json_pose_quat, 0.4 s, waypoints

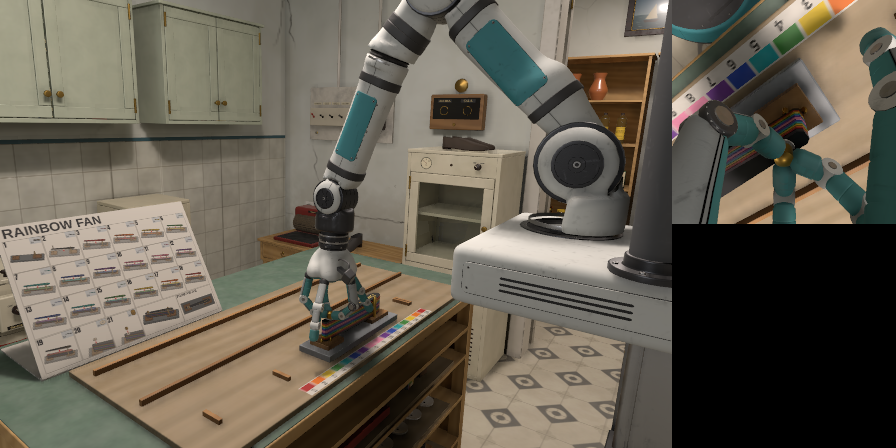R 474 71 81, 0 4 -100, 100 0 0, 9, tips 0 -13 131, 89 -29 145, 7 10 132, -7 10 131, -99 -33 140. Base. Camera -70 803 480, 58 -79 -21, -81 -59 2
{"arm": {"position": [0.474, 0.071, 0.081], "rotation": [0.014, -0.705, -0.708, -0.015], "gripper": 0.009, "thumb": [0.000, -0.013, 0.131], "index": [0.089, -0.029, 0.145], "middle": [0.007, 0.010, 0.132], "ring": [-0.007, 0.010, 0.131], "little": [-0.099, -0.033, 0.140]}, "base": [0.000, 0.000, 0.000]}

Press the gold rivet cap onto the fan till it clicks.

{"arm": {"position": [0.473, 0.071, 0.083], "gripper": 0.000, "thumb": [0.000, -0.008, 0.129], "index": [0.090, -0.029, 0.145], "middle": [0.005, 0.006, 0.129], "ring": [-0.005, 0.007, 0.129], "little": [-0.100, -0.033, 0.140]}}
